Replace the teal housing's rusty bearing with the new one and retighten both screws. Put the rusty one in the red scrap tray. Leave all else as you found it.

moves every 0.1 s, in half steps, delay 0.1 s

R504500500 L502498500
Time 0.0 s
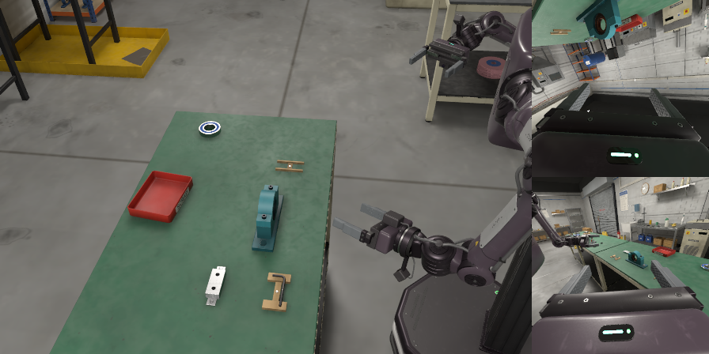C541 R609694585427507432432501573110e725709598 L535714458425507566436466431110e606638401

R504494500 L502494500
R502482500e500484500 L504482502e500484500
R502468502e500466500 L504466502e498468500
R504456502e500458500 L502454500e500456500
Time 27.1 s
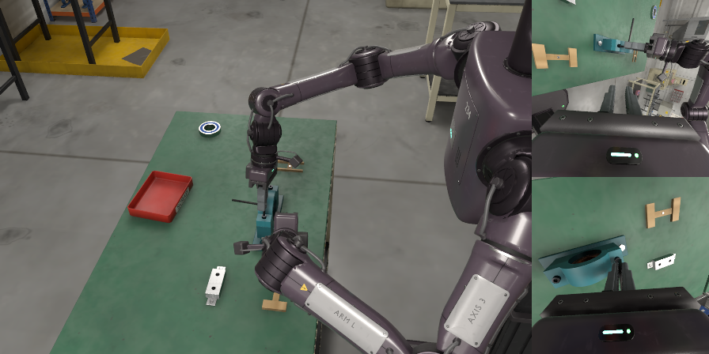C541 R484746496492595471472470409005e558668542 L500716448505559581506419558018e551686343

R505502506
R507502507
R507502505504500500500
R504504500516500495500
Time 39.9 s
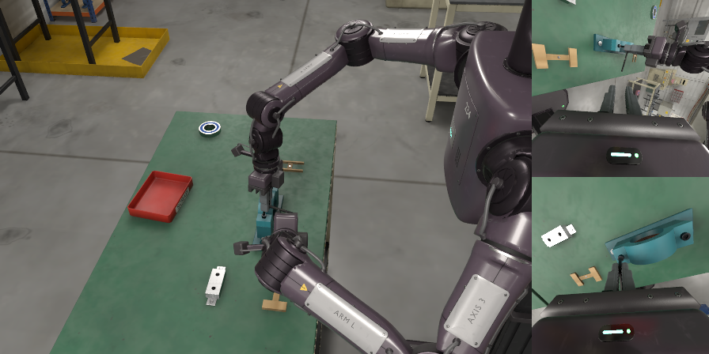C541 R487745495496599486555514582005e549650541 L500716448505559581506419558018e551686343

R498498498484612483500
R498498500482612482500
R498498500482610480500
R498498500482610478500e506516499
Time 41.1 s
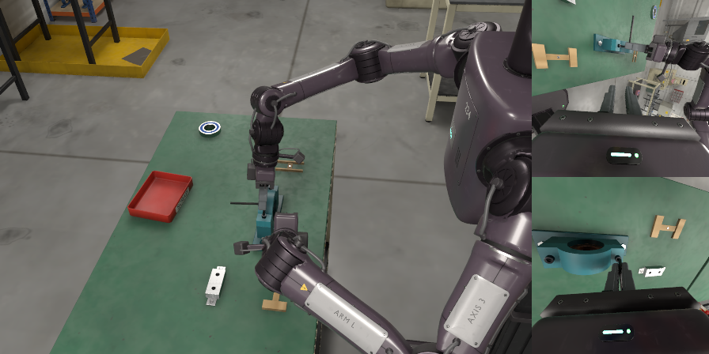C541 R484745496490595472493471404005e559665544 L500716448505559581506419558018e551686343

R502502500497522494500
R502502500
R502504500
R504504502
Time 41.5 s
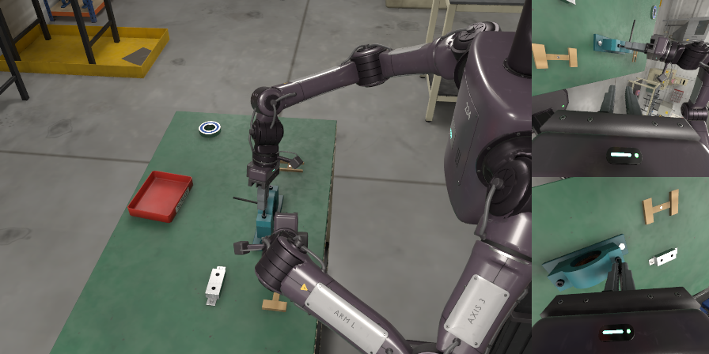C541 R484745496490595472465470411005e559667543 L500716448505559581506419558018e551686343

R507502505
R507502507
R507502505504500500500
R504502502517500492500
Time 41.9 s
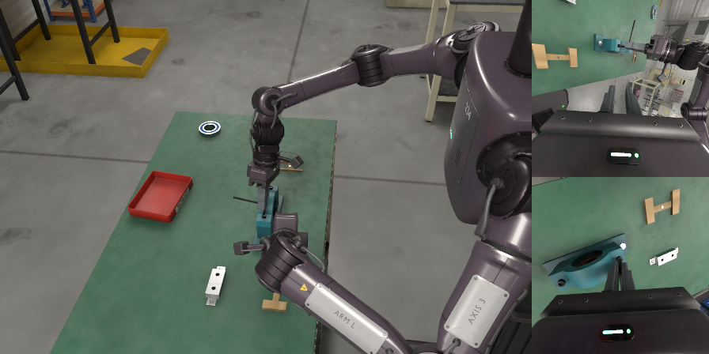C541 R485746497489595471465469411005e560667544 L500716448505559581506419558018e551686343

R504504498531500487500e444476455
R503504494537498485500e431460444
R503504494533498487500e434460442
R504504496521500492500
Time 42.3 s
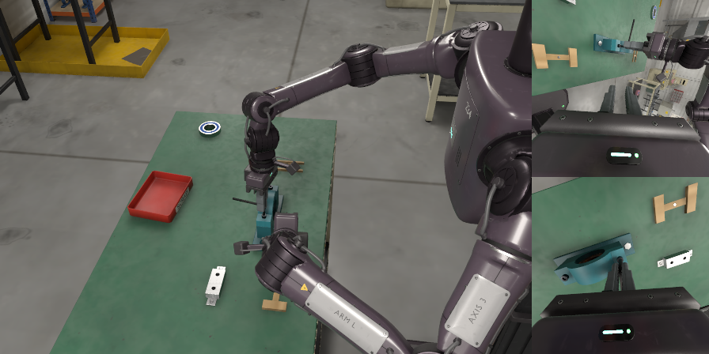C541 R484746496496599490464490407005e551662536 L500716448505559581506419558018e551686343

Re480486480
hold
hold
hold
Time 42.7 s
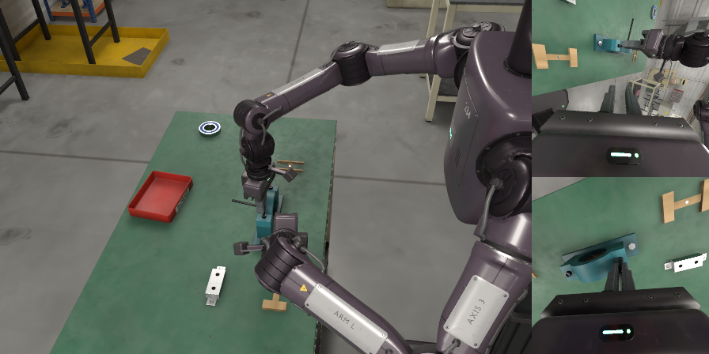C541 R484747496500600500463500407005e546658532 L500716448505558581506419558018e551686343

hold
R504498498500452500500e485480491
R503498494500404500500
R505498493500390500500
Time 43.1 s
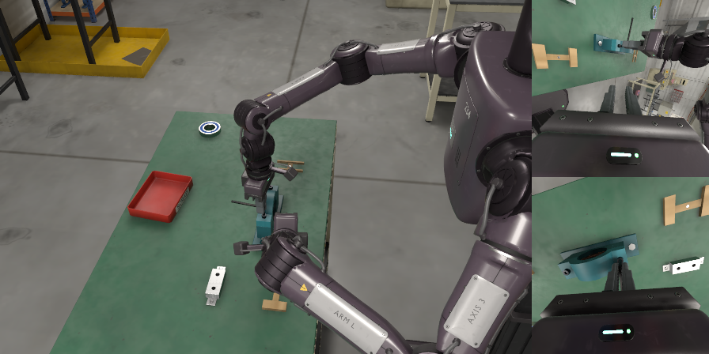C541 R484747496500600499477499403005e545657532 L499716448505559581506419558018e551686343

R505498493500390500500e485476489
R507498493500390500500
R508498495500390500500
R510498495500390500500
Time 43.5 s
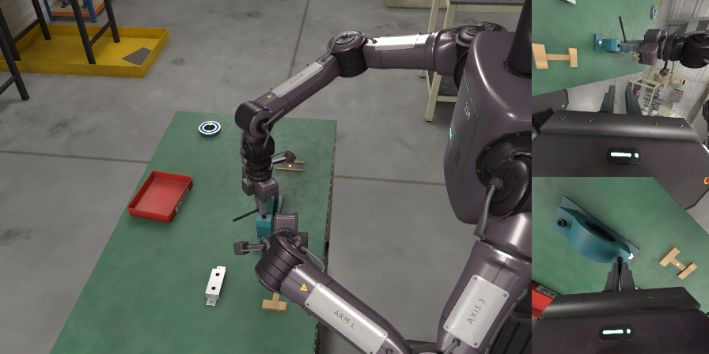C541 R484747494500600500558500419005e543651532 L500716448505559581506419558018e551686343

R510498497500390500500e489474491
R512498499500390500500e489472491
R512498499500390500500e489476491
R510498501500390500500e491476491
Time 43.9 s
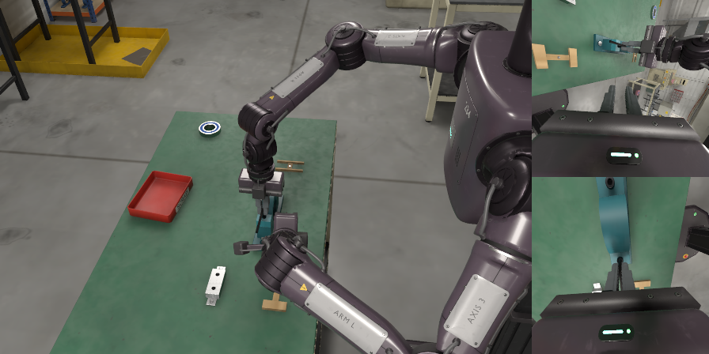C541 R485747494499600499600500490005e542646531 L499716448505559581506419558018e551686343

R510498503500390500500e489486491
R510498503500392500500e493484493
R509498505500390500500e491478489
R509498505502390500500
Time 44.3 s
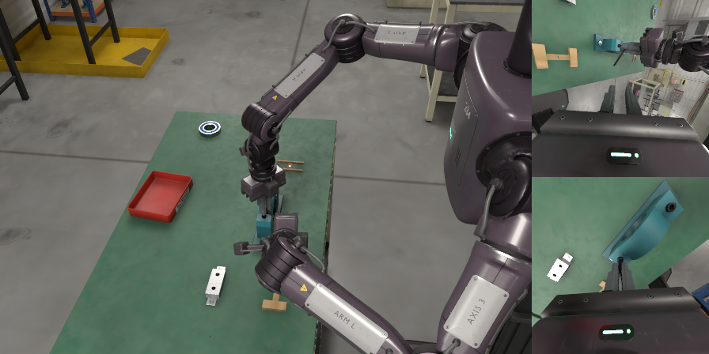C541 R486747494500600499573501568005e541641531 L500716448505559581506419558018e551686343

R507498505502390500500
R507498505500390500500
R505498506500390500500
R503498506500388500500e493494491
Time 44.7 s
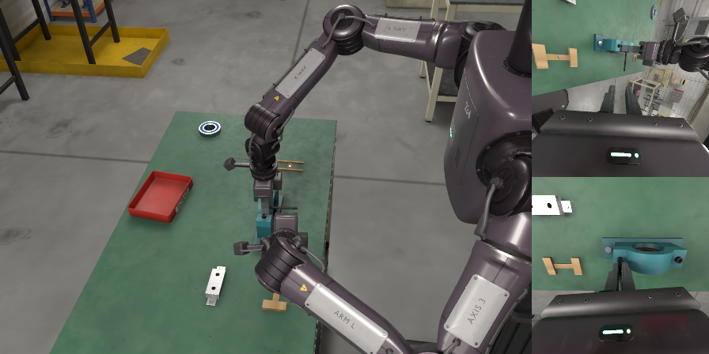C541 R487746495500600499497501600005e540635529 L499716448505559581506419558018e551686343

R503498506500388500500e500510496
R501498506500392500500e498512498
R500498504500390500500e495508494
R500498502500390500500e495508492
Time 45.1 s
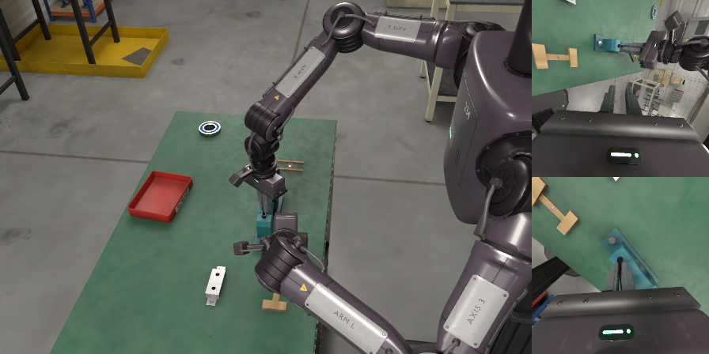C541 R486746496500600499423500564005e540634529 L499716448505558581506419558018e551686343

R500498502500394500500e493504491
R500498500500418500500
R502496500500446500500
R504490500500472500500
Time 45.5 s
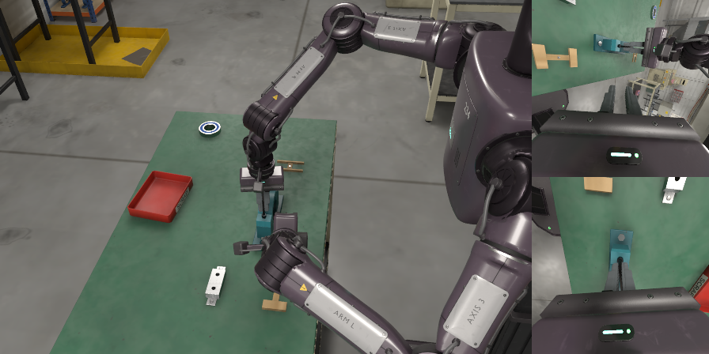C541 R485746497500600499400500493005e539633529 L499716448505559581506419558018e551686343

R504484500
R504486500
R502492500500508500500
R504496502500550500500
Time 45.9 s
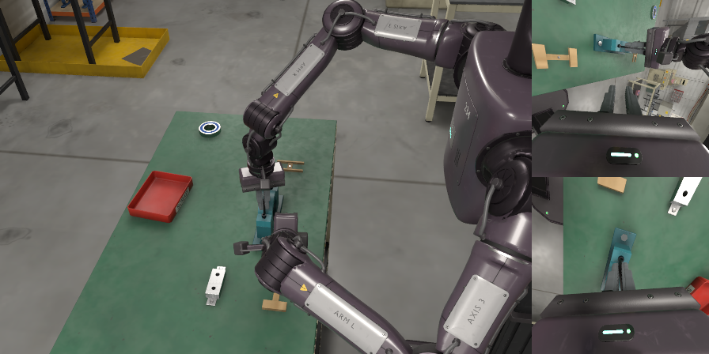C541 R486744497500600499402500481005e539631528 L500716448505559581506419558018e551686343

R506498501498592500500
R508500499496610500500
R508500499496612498500
R508500497494614499500
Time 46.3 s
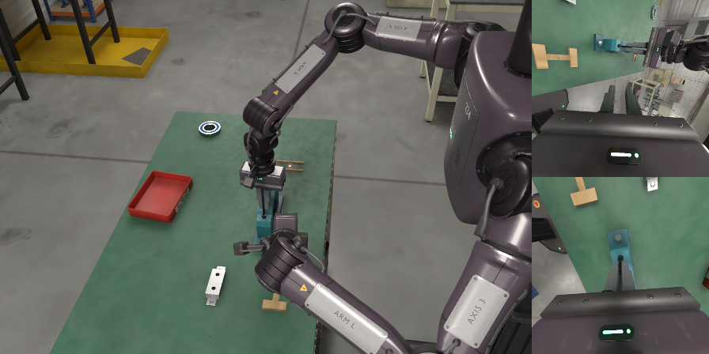C541 R486744497500600498408501539005e541636532 L499716448505559581506419558018e551686343

R508498495492614499500
R508498495492614497500
R504498496490612495500
R502500496487612493500
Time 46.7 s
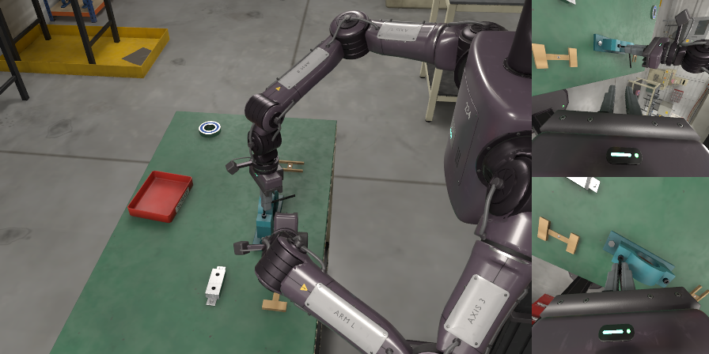C541 R487744496498600493471506596005e545643537 L500716448505559581506419558018e551686343

R502500496487612491500
R502498496487612489500e513524509
R499496494485612487500
R498496496485612485500
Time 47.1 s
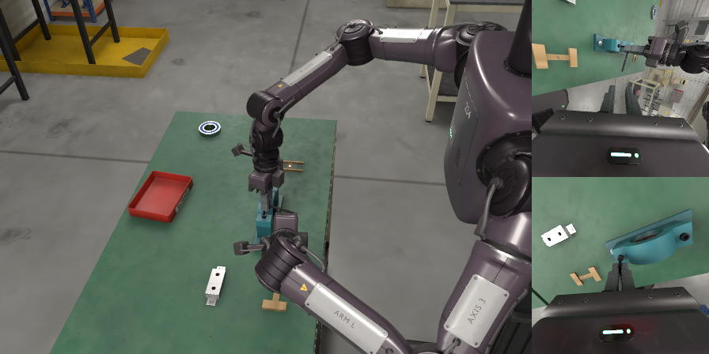C541 R487744495495599486554514583005e549649541 L500716448505559581506419558018e551686343

R498498498484612483500
R498498498484612481500
R498500500482612480500e512522503
R496500502482610478500
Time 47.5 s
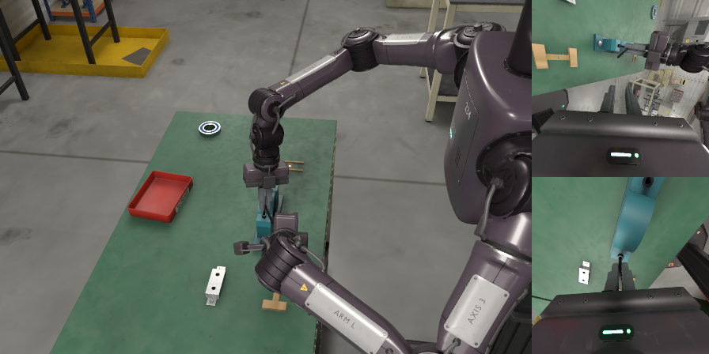C541 R486744494493598479599509510005e553656543 L500716448505559581506419558018e551686343

R496498502484608475500e508516499
R498498502486610473500
R498498502486610473500
R500500504485608471500
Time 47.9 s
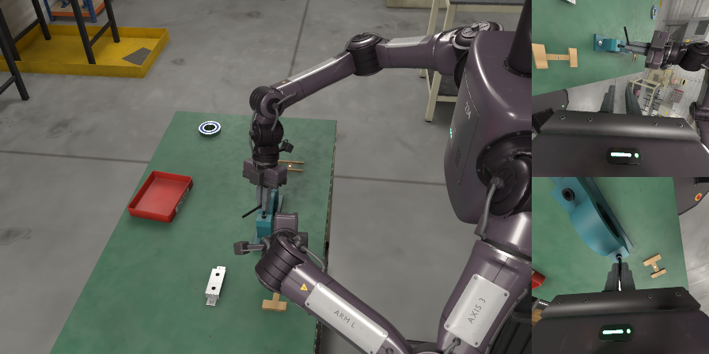C541 R485744495491596474572489432005e556660544 L500716448505559581506419558018e551686343

R503500506485608469500
R503500506487608469500
R502500504489600471500e501514492
R502500502494562482500
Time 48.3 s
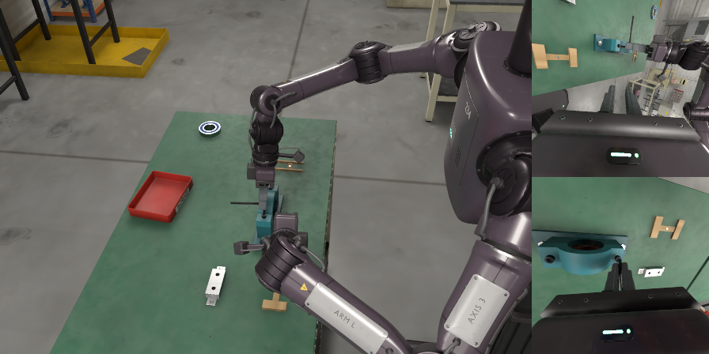C541 R485744496490595472494471404005e559666543 L500716448505559581506419558018e551686343

hold
R504502500500502500500
R502504500
R504504504
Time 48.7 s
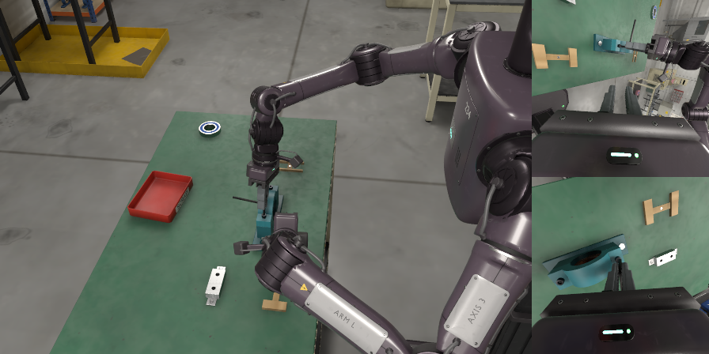C541 R485745496490596472466470411005e559666543 L500716448505559581506419558018e551686343

R505502506
R507502505
R507502505502500498500
R506502501515500493500
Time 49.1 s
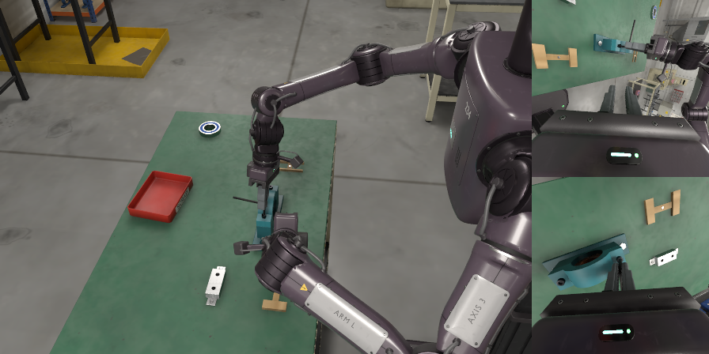C541 R485746497489595472466470411005e560667544 L500716448505559581506419558018e551686343

R504502498531500487500e446478457
R503504494537500487500e433464446
R503504494535500487500e436462439
R504504496521500492500
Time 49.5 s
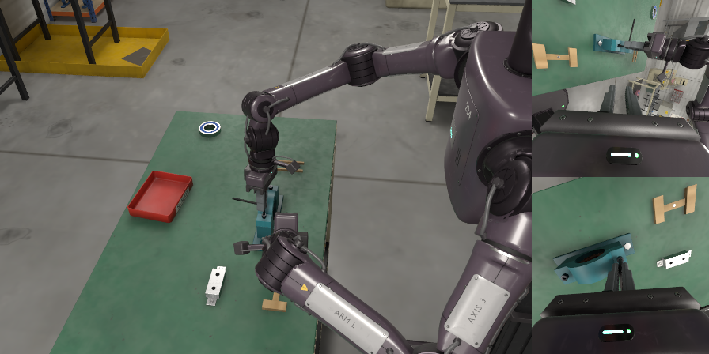C541 R484746496496599490464489407005e551662537 L500716448505559581506419558018e551686343

Re480486480
R504500500500500500500 L506498501500500502500
L504498502
hold
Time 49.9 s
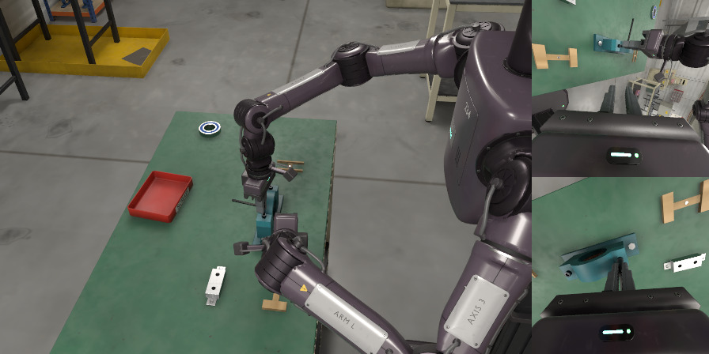C541 R484746496500600499464499407005e546659532 L500716448505558581507419558018e551686343

hold
R504498498500454500500e486472495
R504498496500408500500
R506498495500394500500
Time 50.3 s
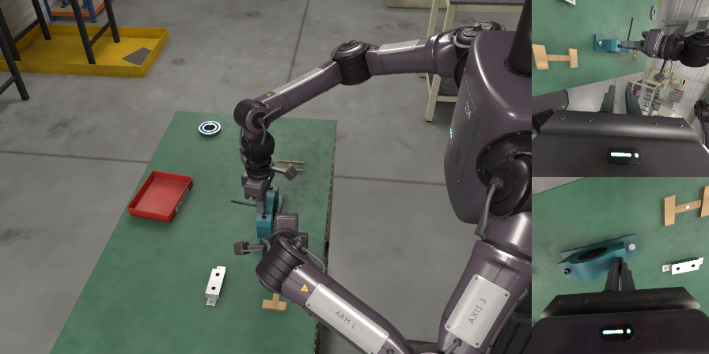C541 R484746496500600499478499403005e545656532 L500716448505558581507419558018e551686343

R506498495500392500500e485476489
R508498495500394500500
R508498495500394500500
R510498495500394500500
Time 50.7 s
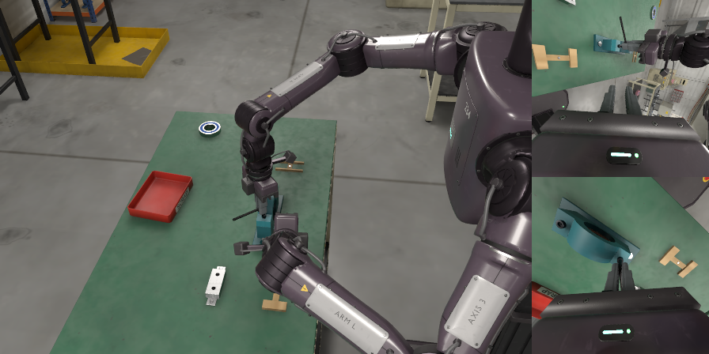C541 R484746494500600499556499417005e543651532 L500716448505558581507419558018e551686343

R510498497500392500500
R510498499500392500500e489474491
R510498499500394500500e489472489
R510498501500394500500e491476491
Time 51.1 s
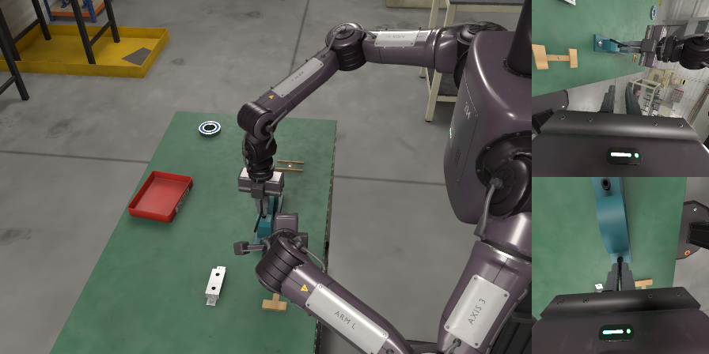C541 R485746494500600499599500485005e542646531 L500716448505558581507419558018e551686343

R510498501500394500500e491482491
R510498503500394500500e491484491
R510498503500394500500
R509498505500392500500
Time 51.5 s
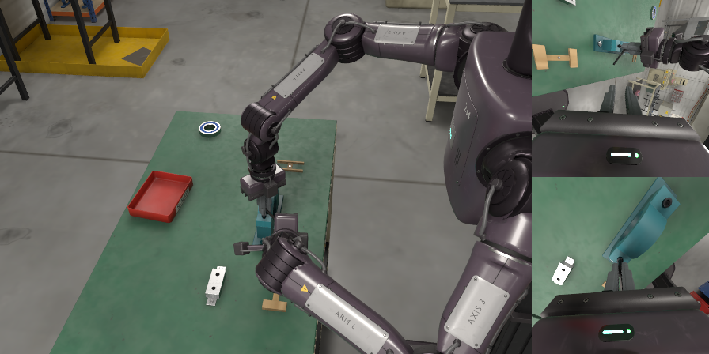C541 R486746494500600499579500562005e541641531 L499716448505558581507419558018e551686343

R509498505500392500500
R507498505500394500500
R507498505500394500500
R505498506500394500500e493494491
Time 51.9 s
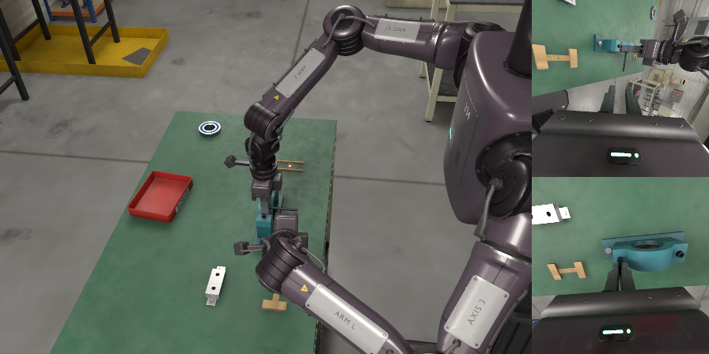C541 R487746495500600499508501600005e540635530 L499716448505558581507419558018e551686343

R503498506500394500500e495504494
R503498506500394500500e495504494
R500498504500394502500e495502494
R500498504500394500500e493506493
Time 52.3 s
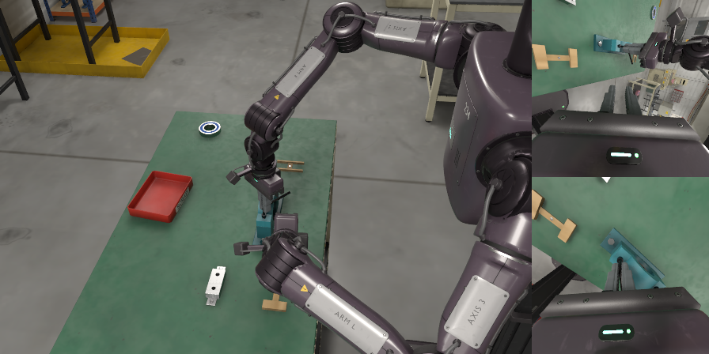C541 R487746496500600499432501574005e540634529 L500716448505558581507419558018e551686343

R500498502500396500500e495508492
R500498502500420500500e495506492
R502494502500446500500
R502490500500472500500
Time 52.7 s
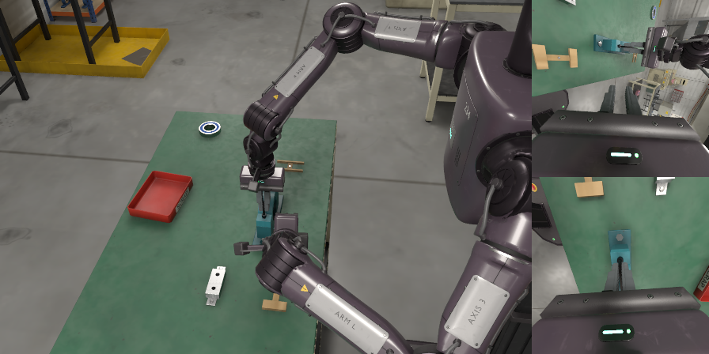C541 R486746497500600499400500509005e540634529 L499716448505558581507419558018e551686343

R504484500
R504476502502506500500
R504470504500516498500
R501470508500540500500
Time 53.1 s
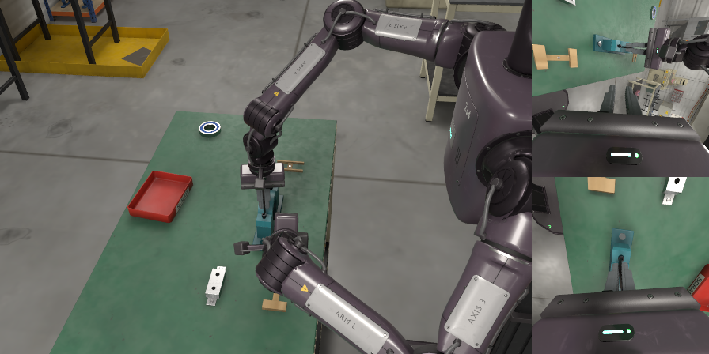C541 R486743497500600500400500498005e540632529 L500716448505558581507419558018e551686343

R501474514500564500500
R504480518500584500500
R506484522500598500500
R506486522500604500500
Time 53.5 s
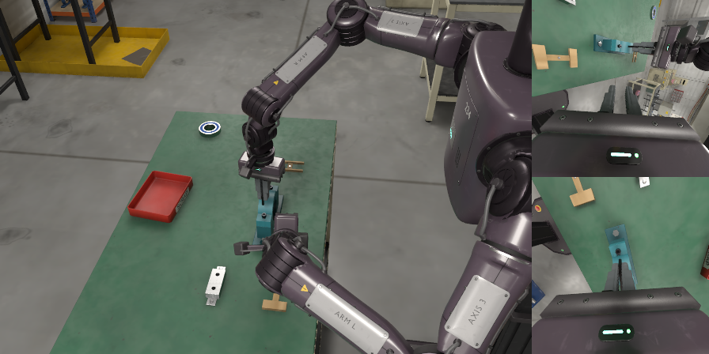C541 R486738499500600499410500543005e542632534 L500716448505558581507419558018e551686343

R506486522500604500500e509512513 Le496500504
R506490522500604498500e505510510
R506494520500606498500
R506498522502606500500
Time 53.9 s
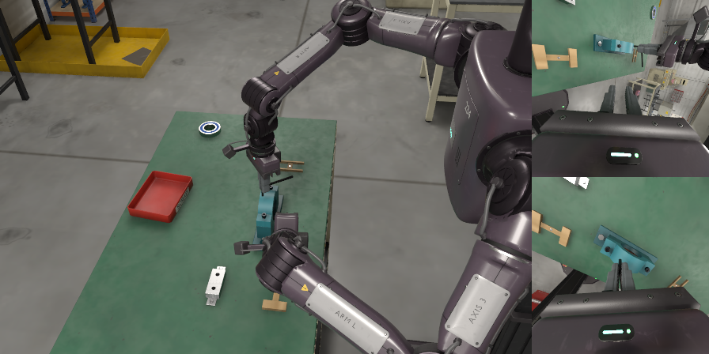C541 R487735504500600499468501595005e545634538 L500716448505558581507419558018e551686343

R506498522502606500500
R506498522500606500500
R506500520500604500500e505510506
R506500520500606500500e502500504
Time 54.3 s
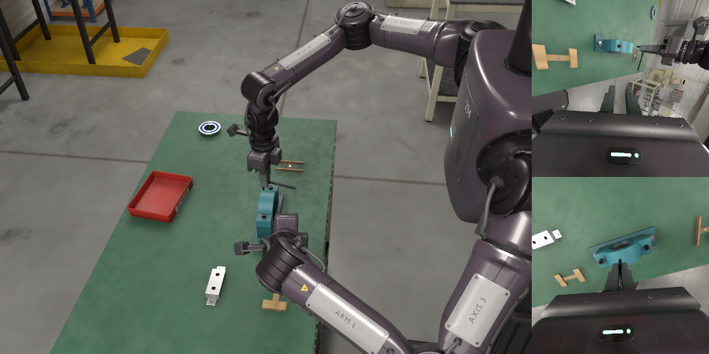C541 R487735509500600499548501588005e548639542 L500716448505558581507419558018e551686343

R504498520500606500500e502504504
R504498520500606498500e500502500
R506500522500604498500e502506502
R506500522502604500500e504504504
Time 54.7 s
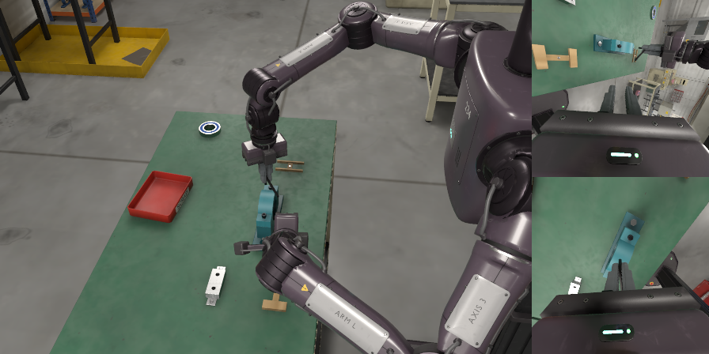C541 R488735514500600499597500525005e550639544 L500716448505558581507419558018e551686343

R508502519502606500500e504506504
R506502520500606500500e504510504
R506508520500606500500e506518503
R506512520500606500500e504524502
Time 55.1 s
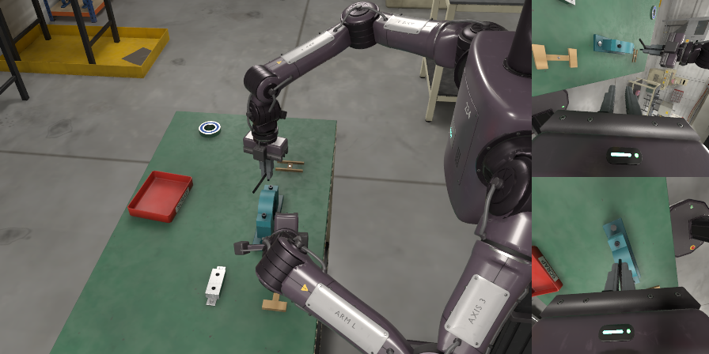C541 R489736518500600500585500447005e552641546 L500716448505558581507419558018e551686343

R506514522500604500500e502524500
R504512520500600500500
R505512516500592500500
R505508514500570500500
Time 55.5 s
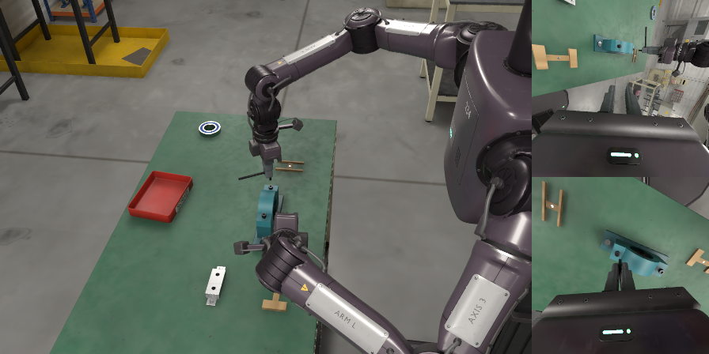C541 R489739523500600500521500402005e555646548 L500716448505558581507419558018e551686343

R505504508500546500500
R502502504500522500500
hold
hold
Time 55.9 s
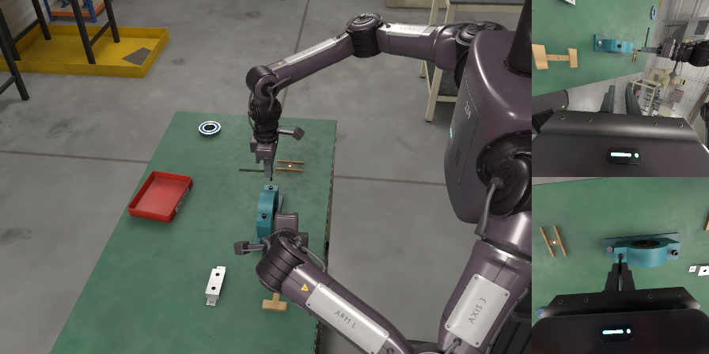C541 R490741525500600500483500401005e556648548 L500716448505558581507419558018e551686343

R502496498500500500500
R502498498498500500500
R502508496488500503500
R502518496480500506500
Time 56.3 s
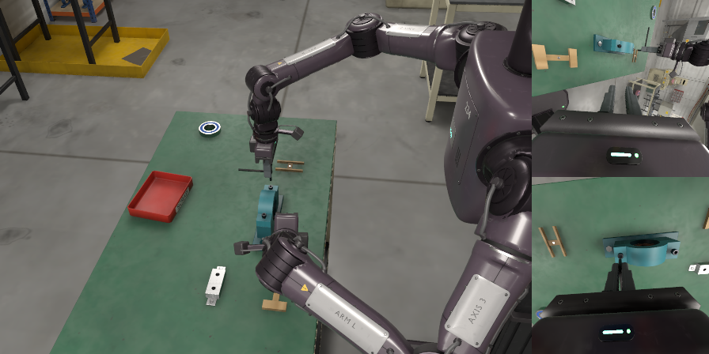C541 R489741525500600498483498401005e556648548 L500716448505558581507419558018e551686343

R502518500476500506500
R502514502474500506500
R504510502474500504500
R504506502478500504500
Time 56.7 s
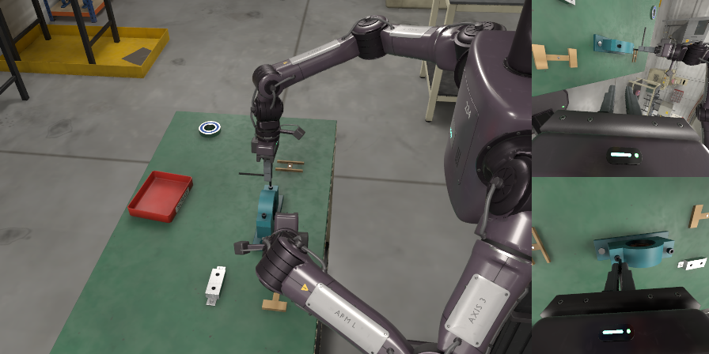C541 R489745525496598479483479404005e560651551 L500716448505558581507419558018e551686343

R502504500486500503500
R502504500
R502504502
R504502504
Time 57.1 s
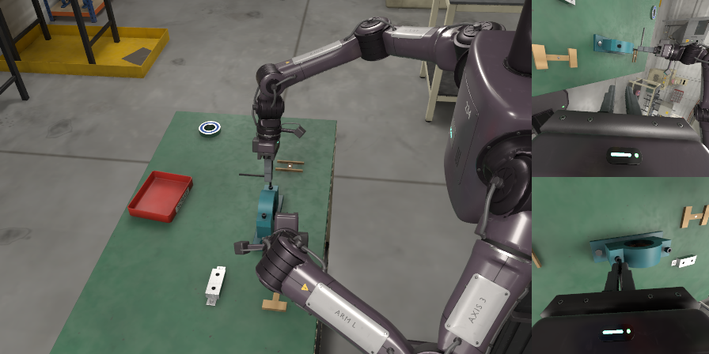C541 R489746526495595471484470406005e562653552 L500716448505558581507419558018e551686343

R505502506
R505502506504500500500
R502500500518500496500
R502500496532500495500
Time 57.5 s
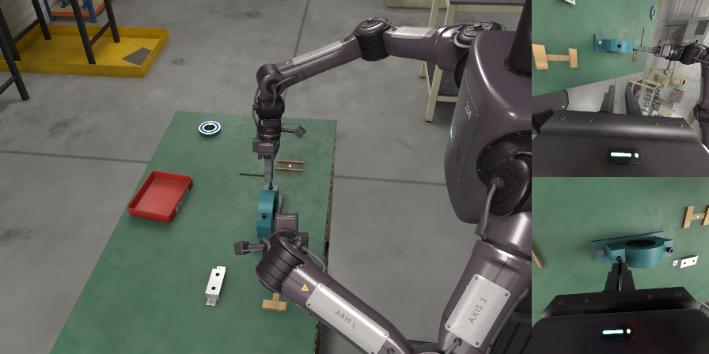C541 R489747526495596473483472405005e562653552 L500716448505558581507419558018e551686343

R501502494538500495500e461488471
R501500492536500495500
R501500494522500496500
R502500496
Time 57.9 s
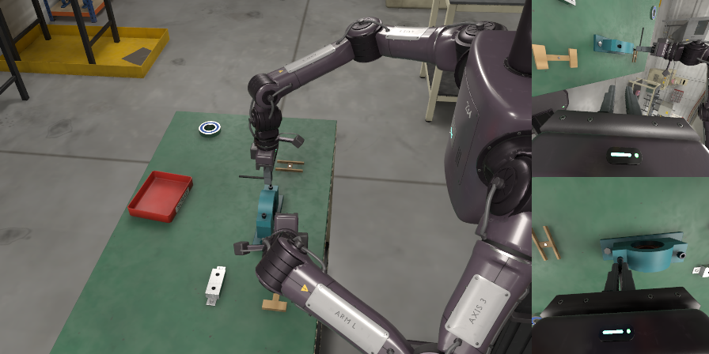C541 R489747525499600500483499401005e556651547 L499716448505558581507419558018e551686343

hold
hold
hold
hold
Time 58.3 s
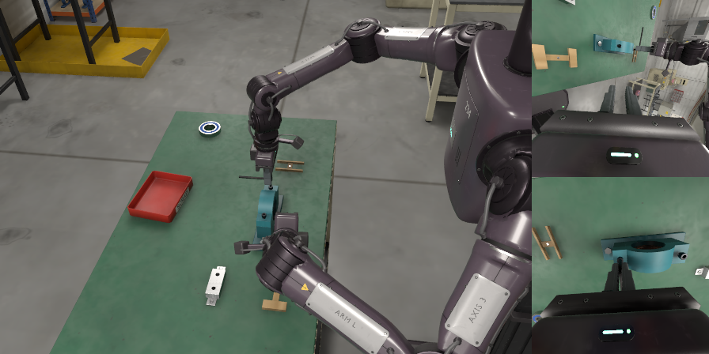C541 R489747525500600500483500401005e555651546 L500716448505558581507419558018e551686343

hold
hold
R502498496
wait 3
R501498494500452500500
R503498490500404500500
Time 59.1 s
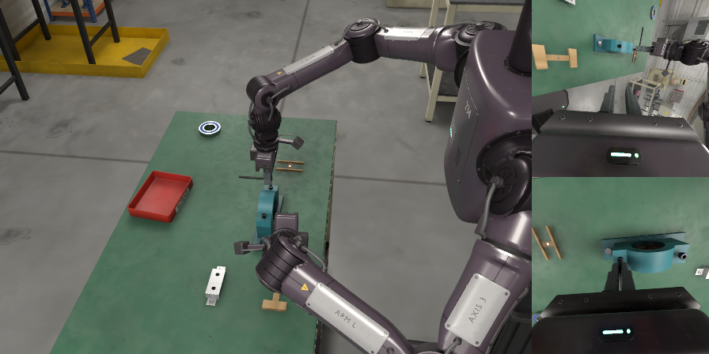C541 R489747525500600500488500401005e555651546 L500716448505558581507419558018e551686343

R503498490498390500500
R505498490498388500500e485480493
R505498491500386500500e487474493
R507498491500386500500e485478491
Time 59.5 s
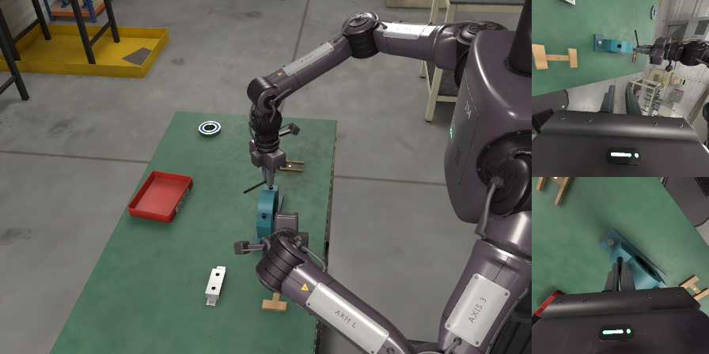C541 R489747524500600500566500425005e553647546 L500716448505558581507419558018e551686343

R507498493500388500500
R507498493500388500500
R508498495500388500500
R508498495500388500500e487476491
